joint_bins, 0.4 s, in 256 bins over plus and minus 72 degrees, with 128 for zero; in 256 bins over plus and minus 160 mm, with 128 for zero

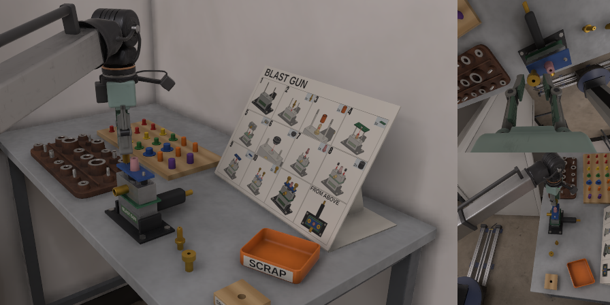R joints -34 99 266 266 0 -99 56, 867 541 167, 0 0 -100, -39 -92 0, 35. Torso joints 604. Camera 447 -315 522, 58 72 -37, 78 -63 1

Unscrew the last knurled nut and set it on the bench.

128 128 128 128 127 128 219 92 128
